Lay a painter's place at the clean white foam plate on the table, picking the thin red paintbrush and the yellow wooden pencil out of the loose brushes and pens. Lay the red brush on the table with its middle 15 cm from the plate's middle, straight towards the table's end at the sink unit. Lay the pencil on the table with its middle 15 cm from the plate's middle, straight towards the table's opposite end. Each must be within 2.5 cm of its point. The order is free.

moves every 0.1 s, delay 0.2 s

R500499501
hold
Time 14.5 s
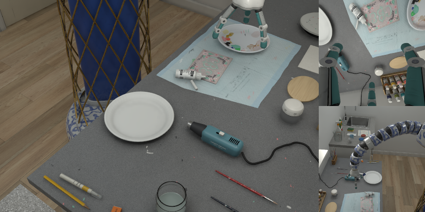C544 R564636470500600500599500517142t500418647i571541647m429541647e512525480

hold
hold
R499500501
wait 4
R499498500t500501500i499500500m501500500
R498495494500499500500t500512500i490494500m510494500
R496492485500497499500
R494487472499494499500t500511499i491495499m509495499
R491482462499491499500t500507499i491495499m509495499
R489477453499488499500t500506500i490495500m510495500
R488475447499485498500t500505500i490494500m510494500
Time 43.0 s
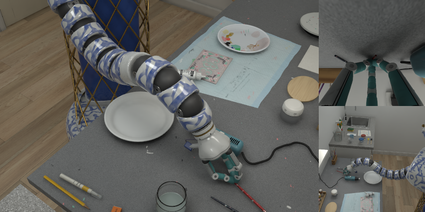C544 R551691378552576462582468548000t500496646i504504646m494504647e473658454

R473499514502498503500
R473499515502498504500
R474501516503498504500e482506502
R474499515502498503500
R473499514502498503500
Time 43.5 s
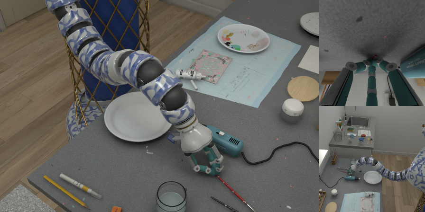C544 R539691384550580466582470549000t500496646i504504646m494504647e466661456

R474499514502499502500
R477499513502499502500
R481500511
R489500507
R495499504
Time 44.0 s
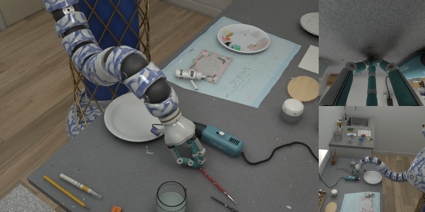C544 R527691390548582469582471550000t500496646i504504646m494504647e458664458

hold
R500499501
hold
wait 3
R501499500
hold
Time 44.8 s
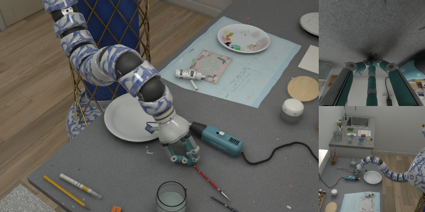C544 R524691392547583470582472550000t500496645i504504646m494504647e456665459

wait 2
Rt500529477i465478462m536479462
Rt500521485i473482474m529483474
Rt500504495i492493491m510494491
Rt500491500i507502499m495503499
Rt500491501i508504500m493504500
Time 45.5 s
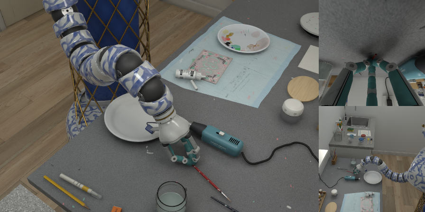C544 R524691392547583470582472550000t500495646i504504647m494504647e457665459

Rt500492502
hold
Rt500496502i502501501
Rt500496502
hold
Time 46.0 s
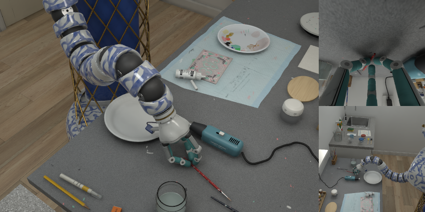C544 R525691392547583470582472550011t500487646i512507646m487507646e457665459

Rt500495502
hold
Rt500495502i501500500
Rt500494502
hold
R500496501e500495500
R500488501t500494502e500487500
R500478501t500495502e500478500
R501470501t500501500e501472499
R501466501t500504499e501469498
R501468501e501470498
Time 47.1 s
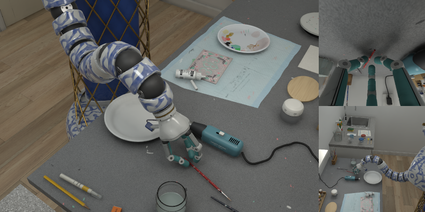C544 R524687392547583470582472550017t500481648i513507646m487507646e457661459

R500472501e500473499
R500480501e499478501
hold
hold
hold
